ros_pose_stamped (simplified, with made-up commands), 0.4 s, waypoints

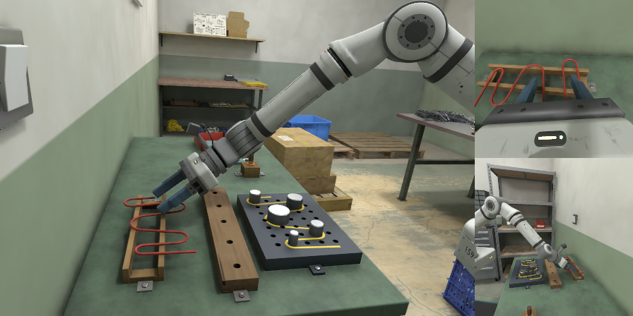R 839 -14 54, 73 37 -57, 45 -89 0, 68. Camera 633 582 371, 8 -94 -33, -99 -11 7
pose: {position: {x: 0.8394, y: -0.0142, z: 0.0540}, orientation: {x: -0.862, y: -0.207, z: -0.449, w: 0.108}}
gripper: {position: 0.0675}

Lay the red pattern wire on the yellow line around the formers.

pose: {position: {x: 0.8392, y: -0.0141, z: 0.0448}, orientation: {x: -0.862, y: -0.207, z: -0.449, w: 0.107}}
gripper: {position: 0.0605}
